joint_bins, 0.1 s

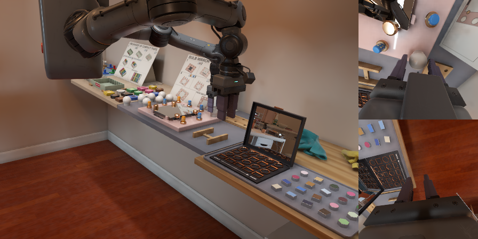R joints 128 62 -126 113 -82 15 28, 430 -370 242, 0 0 -100, -95 -32 0, 30. L joints 88 5 -126 31 -67 29 -118, 662 203 68, 0 0 -100, 88 48 0, 56. Torso joints 496. Base. Camera -4 -1192 543, 31 89 -33, 95 -31 5

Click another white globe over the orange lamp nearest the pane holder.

128 128 128 128 128 128 128 81 137 137 136 145 121 121 132 153 128 128 128 128
